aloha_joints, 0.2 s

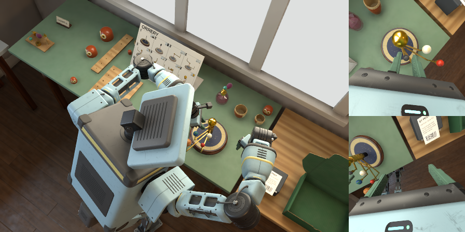R joints -3 133 31 106 127 -79 33, 447 -339 301, -1 0 -100, 0 -100 0, 110. L joints 110 15 -81 112 -110 81 50, 446 -63 202, 32 -33 -89, -72 -69 0, 27. Torso joints 436. Base. Camera -150 -503 1635, 32 35 -88, 76 -65 2
[1.927, 0.263, -1.409, 1.947, -1.924, 1.420, 0.875, 0.25, -0.047, 2.319, 0.539, 1.845, 2.211, -1.379, 0.577, 1.00, 0.436, 0.000, 0.000, 0.000]

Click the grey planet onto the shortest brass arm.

[1.995, 0.257, -1.340, 1.926, -1.830, 1.476, 0.856, 0.25, -0.046, 2.319, 0.539, 1.845, 2.211, -1.379, 0.577, 1.00, 0.436, 0.000, 0.000, 0.000]
